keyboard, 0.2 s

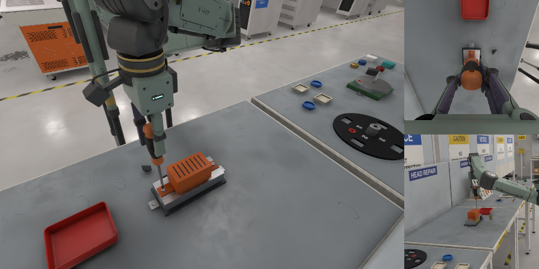R -80 281 288, 0 100 0, -56 0 83, 31. Base. Camera 499, 3 67 74, 100 -4 0

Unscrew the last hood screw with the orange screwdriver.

> w1 e25 x31
